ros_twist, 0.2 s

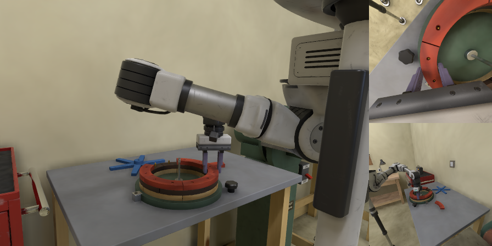R 588 -58 67, 0 0 -100, 50 87 0, 38. Base. Camera -7 499 351, 80 -58 -15, -59 -81 3

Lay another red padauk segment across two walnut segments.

twist: {linear: {x: 0.000, y: 0.000, z: 0.000}, angular: {x: 0.00, y: 0.00, z: 0.00}}
gripper: {position: 0.052}
cmd_vel: {linear: {x: 0.000, y: 0.000}, angular: {z: 0.00}}
